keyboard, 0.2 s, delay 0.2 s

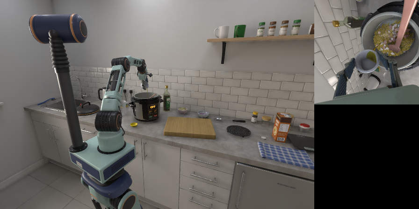R -116 313 1504, 9 77 63, -20 63 -75, 82. Base. Camera 653, -1 33 95, 100 2 0

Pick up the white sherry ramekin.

> d4 s2 i3 e5 j4 x10
